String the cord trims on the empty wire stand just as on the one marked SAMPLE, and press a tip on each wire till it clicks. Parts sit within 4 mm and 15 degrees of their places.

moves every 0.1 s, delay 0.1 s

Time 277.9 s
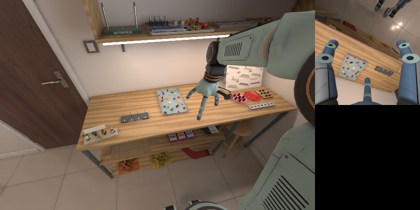C545 R554602351501600500401501484142t500418647i571541647m429541647e549513268

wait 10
R500496501
R500488501e500489500
R500480501501500500500e500478500
R500479503e501472501
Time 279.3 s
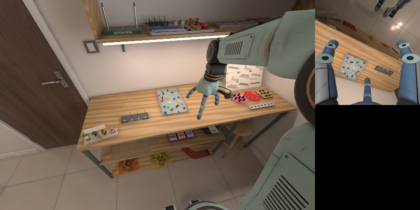C545 R554601351501600500401501484142t500418647i571541647m429541647e549513268

R500488502e501479503
R500495499499500500500e500489502
R500501496
hold
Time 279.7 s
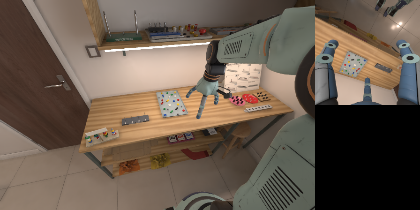C545 R553602352500600500401501484142t500418647i571541647m429541647e549512268

R500498498500500500500
hold
R500500502
B506499500
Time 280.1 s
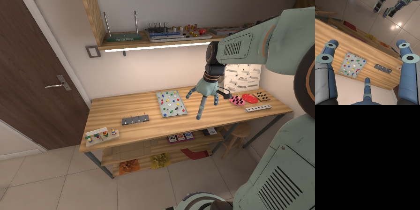C545 R553602352500600500401500484142t500418647i571541647m429541647e549512270

B519495500
B534492500
B544489500
B544489500
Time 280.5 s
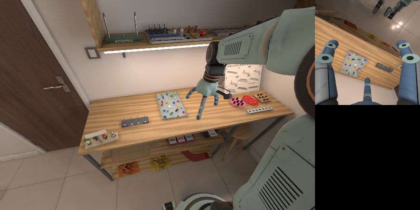C544 R553602352500600501401501484142t500418647i571541647m429541647e549512271

B535492500
B518496500
hold
hold
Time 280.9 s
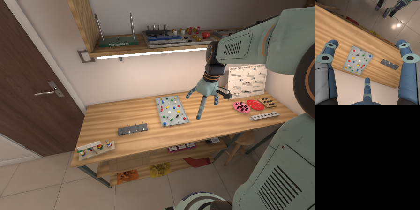C545 R553603351500600499401500484142t500418647i571541647m429541647e549512268

B499500500
B502499500
B505499500
B506499500
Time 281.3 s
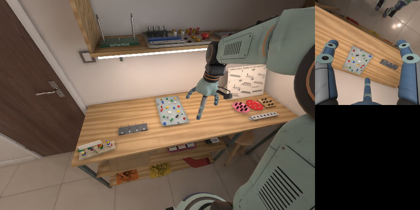C545 R553602352500600500401500484142t500418647i571541647m429541647e549512270

B506499500
B506499500
B507498500
B508498500
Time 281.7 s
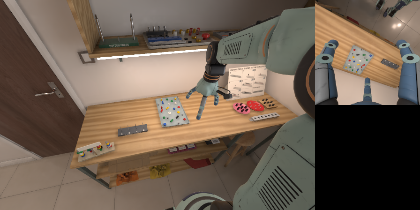C545 R553602352500600500401500484142t500418647i571541647m429541647e549512270

B509498500
B509498500
B509498500
B509498500
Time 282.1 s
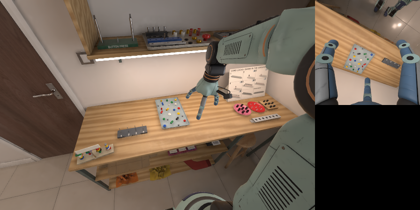C545 R553602352500600500401500484142t500418647i571541647m429541647e549512269

B510497500
B510497500
B510497500
B511498500
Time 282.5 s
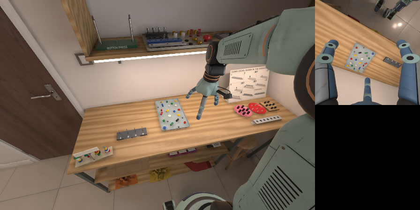C545 R553602352500600500401500484142t500418647i571541647m429541647e549512269

B511498500
B511498500
B510497500
B510497500
